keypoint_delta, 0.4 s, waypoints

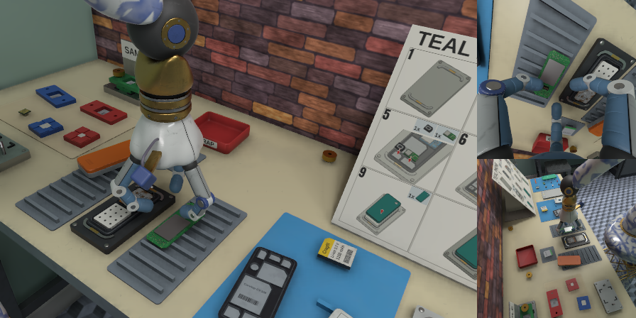R -70 373 420, 0 100 0, -79 0 61, 45, tips 0 -31 133, 26 15 133, -27 16 133. Base. Camera 407, 4 57 82, 100 -7 0

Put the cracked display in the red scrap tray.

R477500519489501499514500512t500501500i498498499m502498499 B500500500
